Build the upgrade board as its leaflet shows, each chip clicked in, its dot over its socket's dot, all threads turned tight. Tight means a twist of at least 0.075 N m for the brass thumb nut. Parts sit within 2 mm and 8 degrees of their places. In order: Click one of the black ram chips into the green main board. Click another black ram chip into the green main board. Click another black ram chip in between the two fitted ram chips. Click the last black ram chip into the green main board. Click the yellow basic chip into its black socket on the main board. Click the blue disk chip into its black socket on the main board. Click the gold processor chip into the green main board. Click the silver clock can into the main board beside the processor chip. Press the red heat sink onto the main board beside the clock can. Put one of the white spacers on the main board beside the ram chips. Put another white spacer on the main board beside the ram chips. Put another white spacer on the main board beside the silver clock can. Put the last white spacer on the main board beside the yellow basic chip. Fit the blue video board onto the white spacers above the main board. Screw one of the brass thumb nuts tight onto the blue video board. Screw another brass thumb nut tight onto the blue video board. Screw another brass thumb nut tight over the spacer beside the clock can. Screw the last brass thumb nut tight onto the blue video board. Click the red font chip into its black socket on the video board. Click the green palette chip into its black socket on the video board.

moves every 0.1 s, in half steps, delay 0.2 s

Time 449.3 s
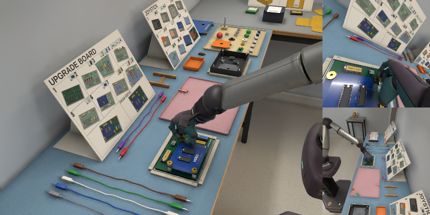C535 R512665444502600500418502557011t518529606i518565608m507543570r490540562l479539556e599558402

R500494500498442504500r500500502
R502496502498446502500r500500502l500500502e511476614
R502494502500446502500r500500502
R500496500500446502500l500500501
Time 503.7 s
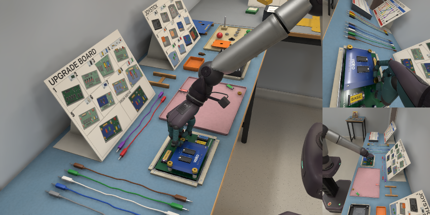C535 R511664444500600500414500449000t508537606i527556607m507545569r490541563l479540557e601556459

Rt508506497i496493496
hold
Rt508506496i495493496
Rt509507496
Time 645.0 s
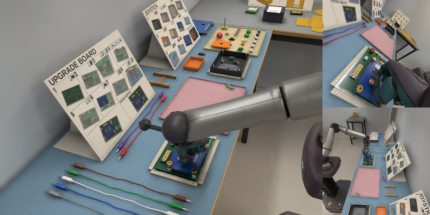C535 R513663423499600501539500592000t517540604i520551605m506545565r490542557l478541552e586578383

hold
hold
R502516498
R502514498
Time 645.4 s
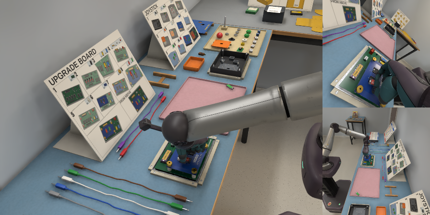C535 R513663423499600501539500592000t517540604i520551605m506545563r490543557l478542551e586578383

R502510498
R502504500
R502500500
R502494500m500500499r500500499
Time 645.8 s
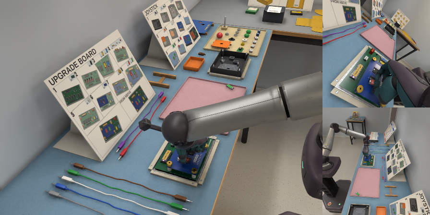C535 R513663423499600500539500592000t517540605i520551606m506545563r490543557l478542551e586578383

R504488500t501503499i500498499m500499501r500499501l501499501
R504484500t501496500i499507500m500499505r500498504l501498503
R504480502t500489502i498514501m500499507r500498508l501499505
R502480502t500488501i498514501m500499509r500499505l501498507
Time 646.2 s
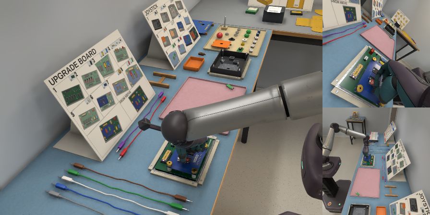C535 R513662422500600500539500592000t517540606i519551607m506545564r490542557l478541552e586577383

R502484502l500499505
R502488500m500499504r500500502l500499503
Rm500500502
Rr500500502
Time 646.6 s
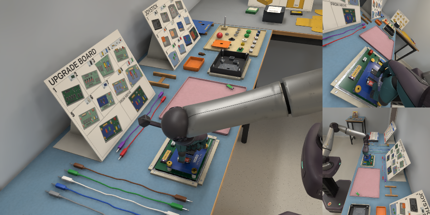C535 R513659422500600500539500592011t517528607i517566608m506543573r490541563l479539559e587576384

R502498502r500500502
hold
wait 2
R502490500
R502482500498498500500
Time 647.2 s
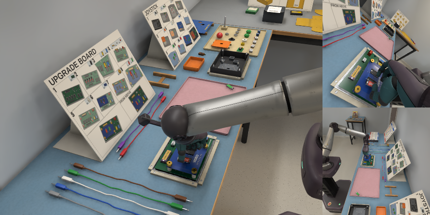C535 R513659422500600500539500592012t517528607i517566608m506543574r490541566l479539559e587576384

R500480496498492500500
R498486492500486500500
R495500490500484500500
R497512490500486500500
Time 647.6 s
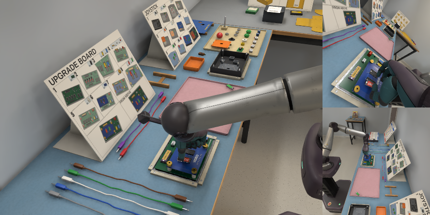C535 R513656422500600500534500594012t517528607i517566608m506543574r490541566l479539559e588575384

R498518494500490500500
R500516498
R502510502
hold
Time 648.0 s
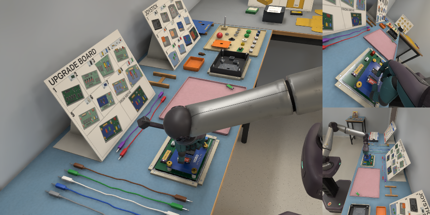C535 R512659420500600500529500596012t517528607i517566608m506543574r490541566l479539559e589575383

R504502502
hold
hold
R502502500
R502506502
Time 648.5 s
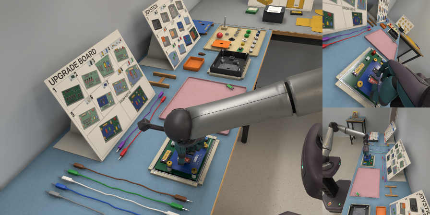C535 R512660421500600500529500596012t517528607i517566608m506543574r490541566l479539559e589575383

R502510502
R502512502
R502512500
R502514500
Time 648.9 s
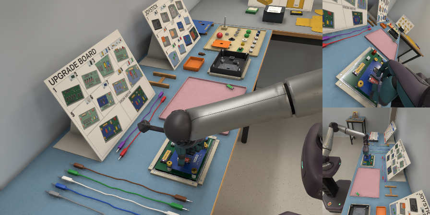C535 R512661421500600500529500596012t517528607i517566608m506543574r490541566l479539559e588576383

R502514500
R502512502
R502510502
hold
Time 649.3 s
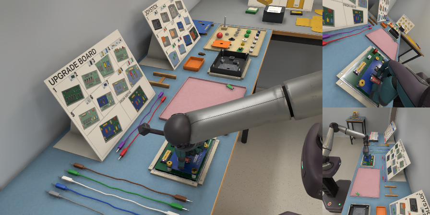C535 R512664421500600500529500596012t517528607i517566608m506543574r490541566l479539559e587577382

hold
Rt500505500i501495500
hold
hold
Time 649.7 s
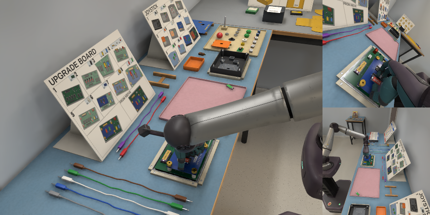C535 R512664421500600500529500596009t517530607i518564607m506543574r490541566l479539559e587577382

Rt500502500i500496501
Ri500496501
R504500500t500497499i499500500
Rt500500498i500498498m500500499r500500499
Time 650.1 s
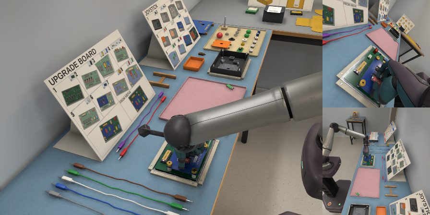C535 R512664421500600500529500596004t517532607i518560608m506543574r490541566l479539559e587577382

Rt501502498m500500497r500500497l501500497
Rt501505499i501495499
Rt500504499i500496499m500500497r500500497
Ri501495499m500500497r500500497l500500498
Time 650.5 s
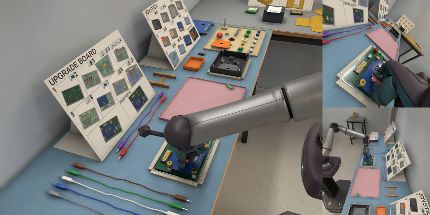C535 R512664420500600500529500596004t518532606i518560607m507543572r490541563l479539557e587577382

Rt500504498i501495498m500500497l500500498
Rm500500497r500500497l500501498
hold
Rm500500497r500500497l501501498
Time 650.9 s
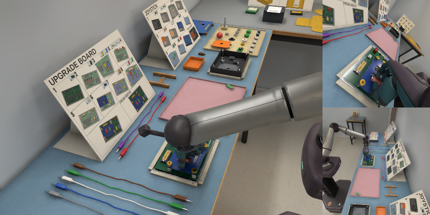C535 R512664420500600500529500596004t518532606i518560608m507543568r490541560l479540554e587577382

R502496502
R502486502m500500497r500501497l500501498
R502474502
R504460504500504502500
R506458506500508502500m500501498r499501499l500501499
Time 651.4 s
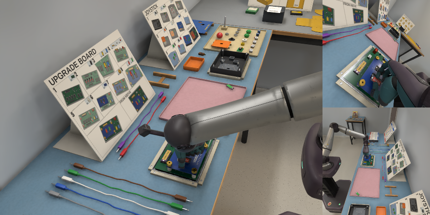C535 R512663421500600500529500596004t518533606i518560608m507543565r490541557l479541552e588576383

R507468510500514502500
R507486510500516500500
R507510510500516500500
R506522506
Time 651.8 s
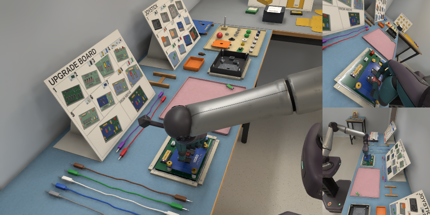C535 R513657422499600500536500593005t518533606i518560608m507544563r490542556l478542551e588575384

R504524504500506500500
R504518502
R502510502
hold
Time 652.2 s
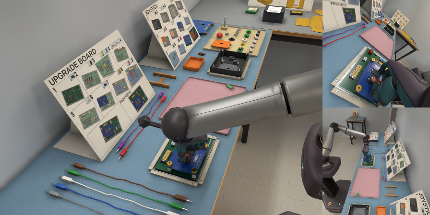C535 R513661422500600500539500592005t518533606i518560608m507544563r490542556l478542551e587577383

hold
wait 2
R502498502500498500500
R500500504500492500500
R500502504500488500500
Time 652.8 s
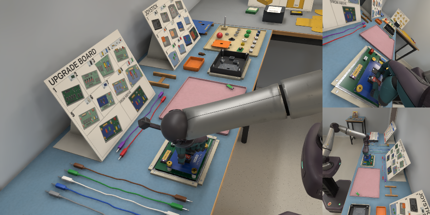C535 R513662422500600500539500592005t518533606i518560608m507544563r490542556l478542551e586577383

R500504502
R502504502
R502504502
hold
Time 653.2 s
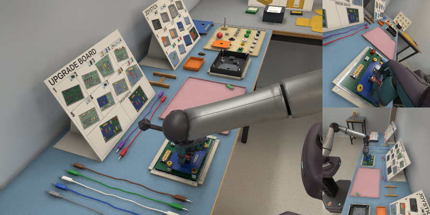C535 R513662423500600500534500594005t518533606i518560608m507544563r490542556l478542551e587577383

R502502500
R502502500
R502504500
hold
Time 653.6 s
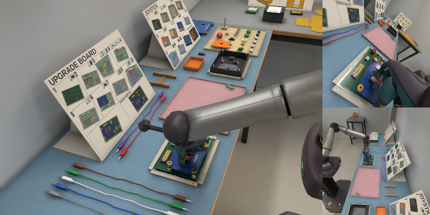C535 R513663423500600500534500594004t518533606i518560608m507544563r490542556l478542551e587577383

hold
hold
Rt500501499i500497498
Rt501500500i500499500
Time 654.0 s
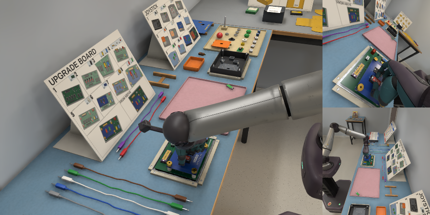C535 R513663422500600500534500594004t517533606i518560608m507544563r490542556l478542551e587577383

Rt500498500i500502500
Rt500496501i500504500
hold
Rt500498500m500499502r500499502l500499501
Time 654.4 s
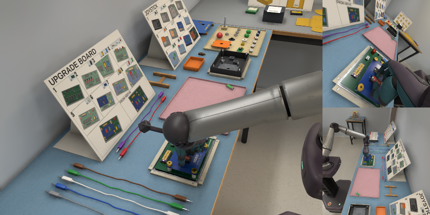C535 R513664423500600500534500594008t517530606i518563608m507544563r490542556l478542551e587577383

R504494502m500499506r500500504l500498503
R504488502m500498507r500499503l501497504
R504484502m500499507r500499506l501498505
R502484500m500500506l500500503
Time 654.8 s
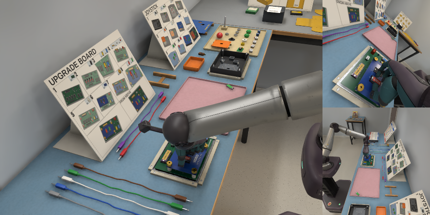C535 R513663423500600500534500594009t518529606i518564608m507543568r490541559l478540554e587577383

R502486500r500499504l500500503
Rr500500502l500500503
Rt500500501r500500502l501500502
R504496500l501500502
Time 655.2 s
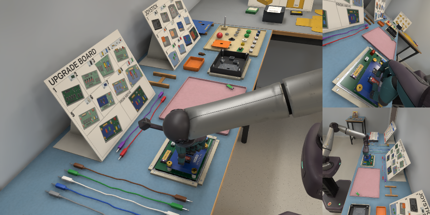C535 R513661422500600500534500594009t518529606i518564608m507543574r490540565l478539558e587576383

Rt500505500i500494499
Rt500505500r500500501
R504498500i500495500
Rt500502500i501495500
Rt500501500i501495500
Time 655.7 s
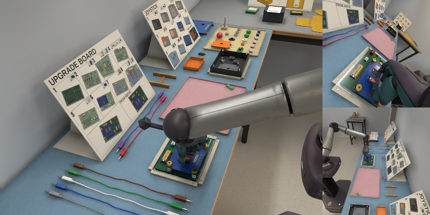C535 R513661422500600500534500594002t518534606i518559608m507543574r490540566l479539560e588576383

Rt500502500i501495500
Rt500503500i500495500
Rt500503500i500496500
Rt500503500
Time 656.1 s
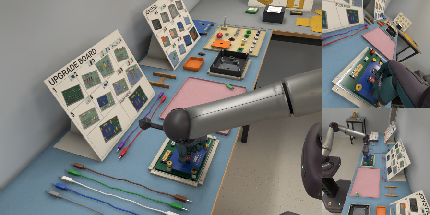C535 R513661422500600500534500594000t518535607i519554608m507543574r490540566l479539560e588576383

Rt500503500
R502500502t500504500
R502504502t500505500
R502508502t500501499i500498499
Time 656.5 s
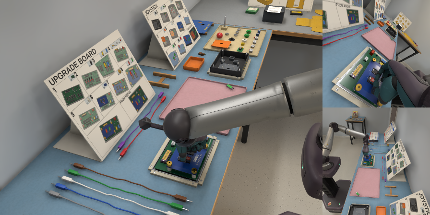C535 R513661422500600500534500594000t518539607i519552608m507543574r490540566l479539560e588576383

R502510502t501502498i501497498m500501498r500500498l500500498
R504508500m500500497r500500497l500500497
R506504498t500502498
R508502500t500502499m500500497r500500497l500500498
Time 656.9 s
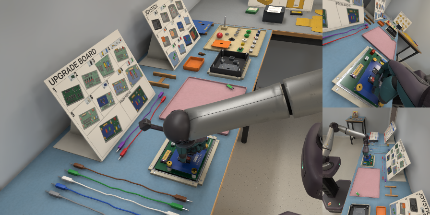C535 R513662422500600500534500594000t518540606i520551608m507543571r490540564l479539558e587576383

R506500504l500501498
R502498506m500501498r500501498
R496498506t500503499i500497499
R494498502t501506497i501495497m500500498r500501498l501500499
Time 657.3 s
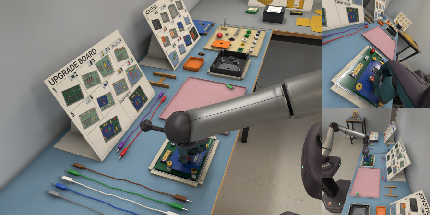C535 R513663422500600500534500594000t518540606i520551608m507544569r490541562l478540556e588576383

R496500498t501507496i501494496m500500497r500501497l501501498
R500498494i501494496
R506498494m500500497r500501497l500501498
R508498498m500500497l500500498
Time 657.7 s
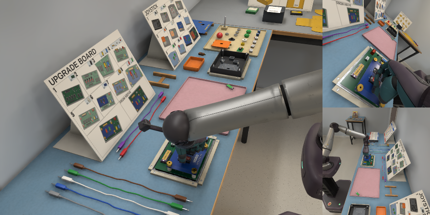C535 R512663422500600500534500594000t518540606i520550607m507544566r490542559l479541554e587577383

R506500502m500501498r500501498l500500498
Rt500505498i500495498m500501498r500501498l500501498
R502504504t500501499i500499499m500501499
R502506504t500503499i500497499m500500502r500500501l500500501
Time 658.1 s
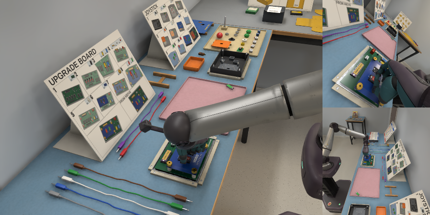C535 R513663422500600500534500594000t517540606i520550607m507545563r490542557l478541551e587577383

R502510502t501505497i501495497
R502514502t501507497i501494497m500500501
R502518502r499500499
R502518502m500500498l500500499
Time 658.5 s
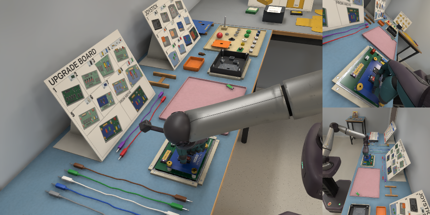C535 R513663422499600500534500594000t517540605i519550607m507545565r490542558l478541552e587577383

R502518502
R502518502498500498500r500501499
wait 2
R502506502
R502494502
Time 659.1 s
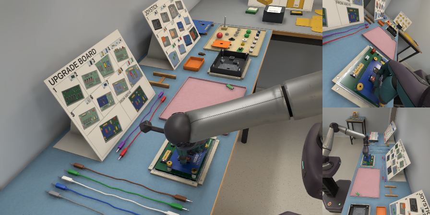C535 R513663422499600500534500594000t517540605i520550606m507545563r490543556l478541551e587577383

R505482510
R511470519500496498500
R523462543500492500500t501502498i500500498m500500502r500499502l501500501
R534462564500486500500t501494500i499509500m500500504r500496504l501498503
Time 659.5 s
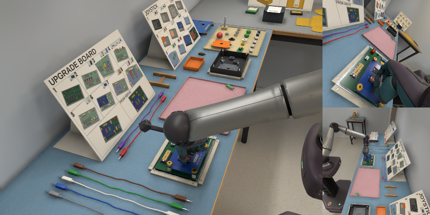C535 R514661424500600500533500594000t517540606i519550607m507545563r490543556l478541551e588576384

R548470591500480500500t500489501i498514501m500498508r500498508l501498507
R555476611500476500500t500489502i498513501m499499509r500499507
R562480622500474500500r500500505e547446545
R564484626500474500500t500497500m500501504l500500502e545448549
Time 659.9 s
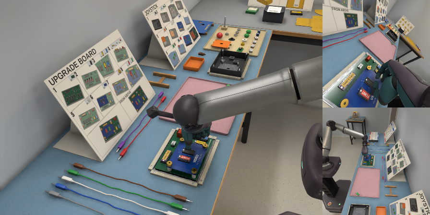C535 R521656438500600500523500597008t517530607i518564608m506543572r490540564l479539558e594568389

R566488626500472500500r500500502e543452551
R566492626500472500500m500500501r500500501
R566494628500472500500
R564496628500474502500
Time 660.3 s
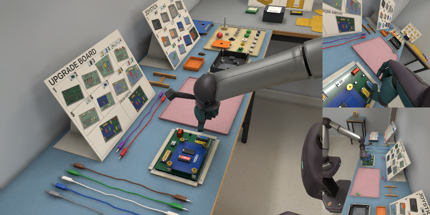C535 R531654459500600499508501600011t518529607i517565608m506544574r490540566l478539559e601559398

R564498628500474502500
R564500628502472502500
R566502628502472500500
R566504628502472500500
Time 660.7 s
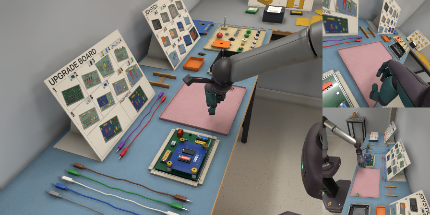C535 R541654479500600499492501600011t518528607i517565608m506544574r490540566l478539559e606554408

R564504628500472500500
R564506626500474500500
R562508624500474502500
R562510620502474502500e497496574
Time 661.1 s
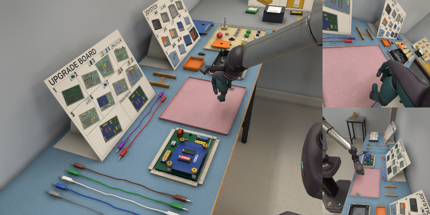C535 R549655497500600499478501598011t518528607i517565608m506544574r490540566l478539559e608550420

R557512613502476502500e495498574
R555512607502478500500e497502576
R550514599502480500500e503502582
R548520595502480500500e509504588
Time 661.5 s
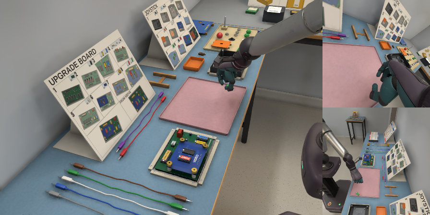C535 R559657518500600499464501593011t518528607i517565608m506544574r490540566l478539559e607550433

R548524589502480500500e514506591
R541530576500484500500e515510587
R532534556500488502500e517510577
R520532533
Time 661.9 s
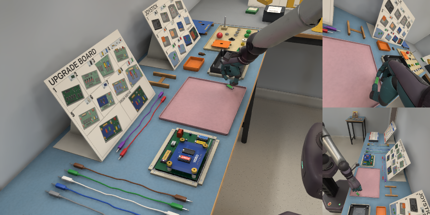C535 R566661531501600499455501589011t518528607i517565608m506544574r490540566l478539559e609551447

R513526515
R506516506
hold
hold
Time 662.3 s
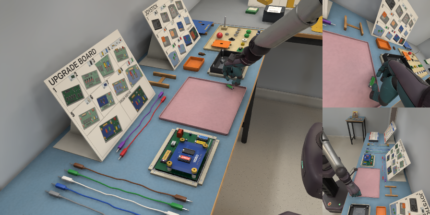C535 R568665534500600499453501588011t518528607i517565608m506544574r490540566l478539559e610552454

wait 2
R500500500502500500500t500505500i501495500
R500502500
R500506498
R500508498i500495500
